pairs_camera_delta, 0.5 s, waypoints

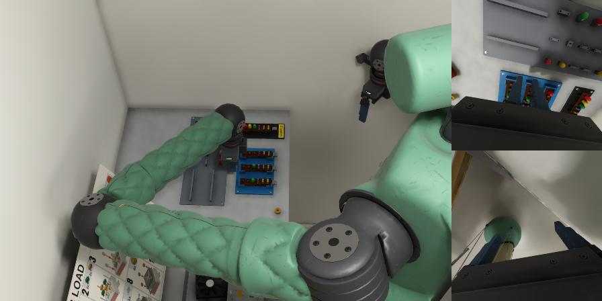R 444 -133 1781, 5 59 80, 68 -61 41, 110. L 21 41 1768, 6 59 80, 8 -81 59, 19. Base. Camera 2359, -6 -59 -80

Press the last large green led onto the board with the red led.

R: position x=+0 y=+0 z=+0 rotation rx=+0.0 ry=+0.0 rz=+0.0 | L: position x=-109 y=-49 z=+53 rotation rx=+0.1 ry=-0.1 rz=+0.0 | base forward=+0 left=+0 turn_left=+0.0
